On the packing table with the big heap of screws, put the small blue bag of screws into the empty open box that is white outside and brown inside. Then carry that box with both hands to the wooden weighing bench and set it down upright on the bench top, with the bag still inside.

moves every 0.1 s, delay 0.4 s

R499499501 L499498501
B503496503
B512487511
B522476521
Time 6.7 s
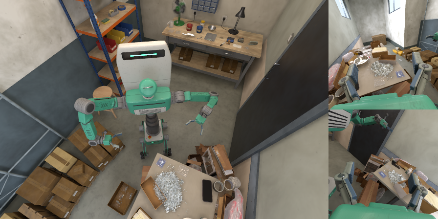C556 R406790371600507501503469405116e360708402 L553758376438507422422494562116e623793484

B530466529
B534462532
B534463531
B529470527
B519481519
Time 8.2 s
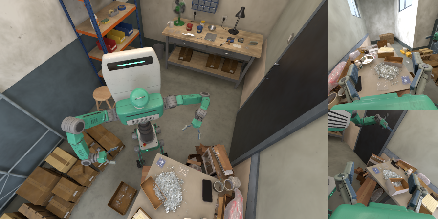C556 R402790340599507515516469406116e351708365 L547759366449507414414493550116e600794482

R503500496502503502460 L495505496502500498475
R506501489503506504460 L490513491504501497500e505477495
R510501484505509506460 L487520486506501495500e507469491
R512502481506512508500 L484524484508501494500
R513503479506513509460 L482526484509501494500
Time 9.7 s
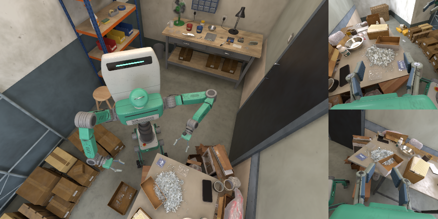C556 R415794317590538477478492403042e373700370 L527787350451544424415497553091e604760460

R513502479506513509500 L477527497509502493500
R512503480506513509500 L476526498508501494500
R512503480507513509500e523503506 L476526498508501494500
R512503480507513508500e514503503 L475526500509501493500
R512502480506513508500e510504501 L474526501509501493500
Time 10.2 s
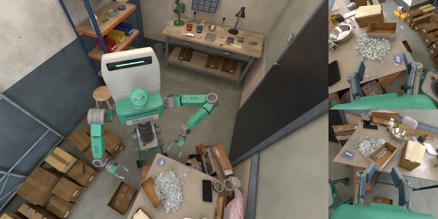C556 R423796305575555463456499410042e390698375 L515803346456561434416499555091e599747439

R511502480506513509500e510505499 L474526502508501494500
R511501481506512508500e514507497 L476524503508501495500
R509501485505510506500e517508497 L480519503507501495500
R506500490503507504500e515508498 L485513503505501496500
R503499496501504502500e509506498 L492506502
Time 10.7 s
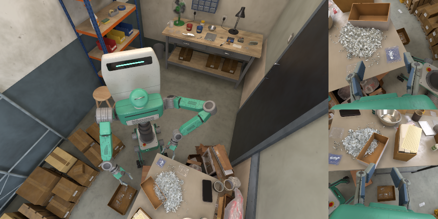C556 R430799293554572456435502424042e401700378 L502819345464576447417500556091e589742416

R500498499500501501500
R499498501
hold
hold
hold
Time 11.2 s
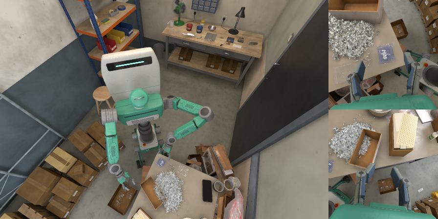C556 R434800287541579454425500433042e408703377 L495827346468583454418500557091e579741402

R498498502 L498498501
R497498502 L497497502
hold
R498498501
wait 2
L496511497
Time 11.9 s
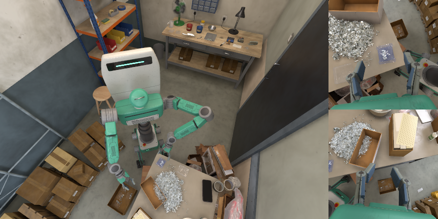C556 R433799287541579454426500433042e408702378 L494827346468583454418500557091e579741403

L492525493
L490535490
L490538489
L491534491
L492527493
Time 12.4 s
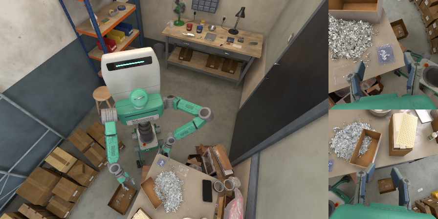C556 R433799287541579454426500433042e407702378 L493830346468583454418500557091e578743401

L493521494
L494517495
L497509497
L499502500
hold
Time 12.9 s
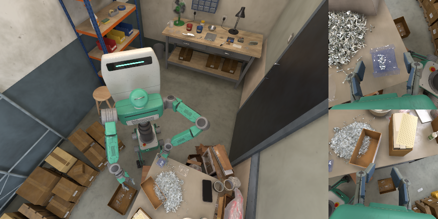C556 R433799287541579454426500433042e408702378 L489849340468583454418500557091e574758390

L499498501500500500460
L499498500500500500460
L499499500500500500460
L499499501500500500460
L499499501500500500460
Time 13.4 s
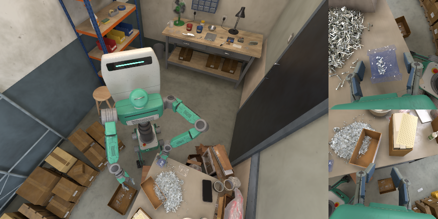C556 R433799287541579454426500433042e407702378 L488853339468583454418500557091e572762388

L499500501500500500490
L499499501500500500490
L499499501500500500490
R499499501
L499500501500501500490
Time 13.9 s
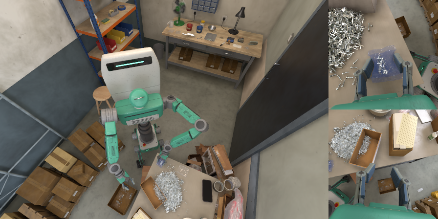C556 R433799287541579454426500433042e407702378 L488853339468583454418500557051e572762388

L499500500500501500490
L500500500500500500490
L499500501500500500490
L499500501500500500490
L499500501500500500490
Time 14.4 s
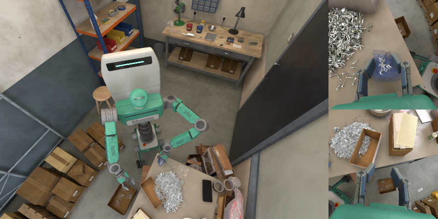C556 R433799287541579454426500433042e407702378 L488853339467583454418500558040e572762388

L499500501500500500490
L499500501500500500491
L500500501500500500492
L500499500500500499494
L499499500500499499495
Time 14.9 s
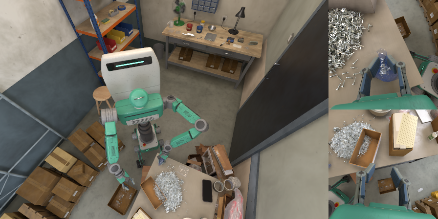C556 R433799287541579454426500433042e407702378 L488853339467583454419500558017e572762388

L499499501500499500495
hold
hold
L499500500
hold
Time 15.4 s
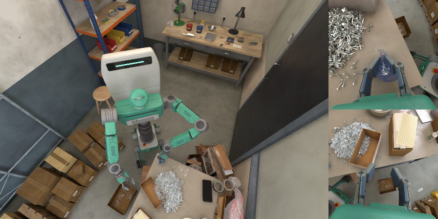C556 R433799287541579454426500433042e407702378 L488853339468583454418500557010e572762388

hold
hold
hold
L499488500
L498475499
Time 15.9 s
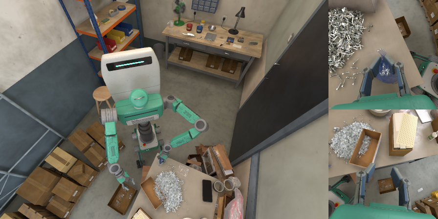C556 R433799287541579454426500433042e407702378 L488853339468583454418500557007e572762388

L497465498
L496460497
L494459493501501499500
L491462487501502499500
L487468476502504498500
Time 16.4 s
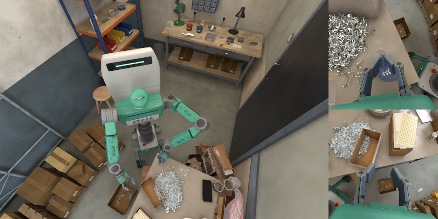C556 R433799287541579454426500433042e407702378 L487846338468583454418500557007e572758389

L483475468503505498500e471478489
L480484461503506497500e472496482
L479492458504506497500e473513476
L479495458504506497500e474522475
L479495458504507497500
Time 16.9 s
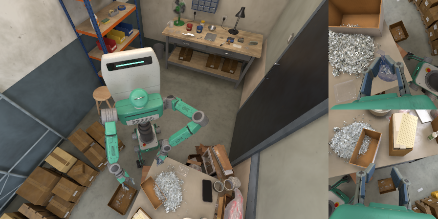C556 R433799287541579454426500433042e407702378 L483827330468584457421501561007e564738390

L480495460503507496500
L481496462503506497500
L484496469502505498500
L489497478501503498500
L495498489
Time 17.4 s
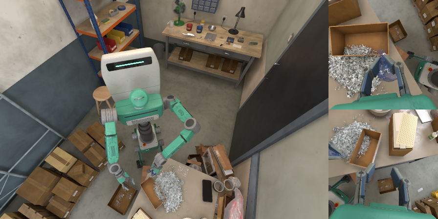C556 R433799287541579454426500433042e408702378 L471823306468589468429500570007e549744379

hold
L501498501499500500500
L501498502
hold
hold
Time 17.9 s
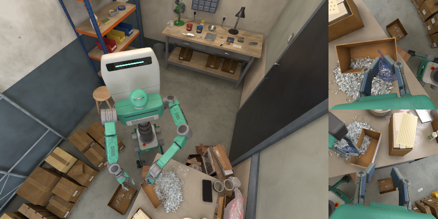C556 R433799287541579454426500433042e408702378 L465822293470592473433500574006e535753371

hold
hold
hold
hold
hold
